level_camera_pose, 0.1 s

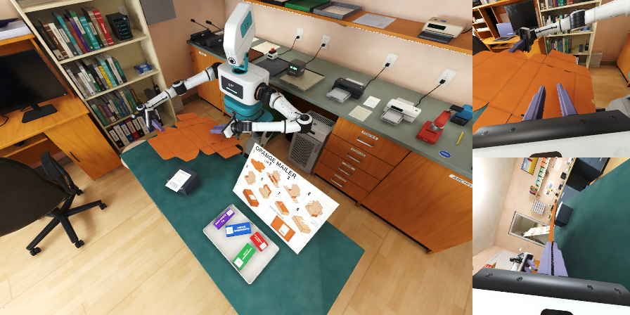R -478 824 917, 67 6 -74, -23 96 -13, 2. L -157 841 939, -79 44 43, 48 0 88, 30. Base. Camera 920, -1 77 64, 100 2 0
R381706479567506426477596487002 L461710485421544543548500588030 B500500500

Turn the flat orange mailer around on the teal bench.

R381706479568507427476596487000 L461714485421544543548500588030
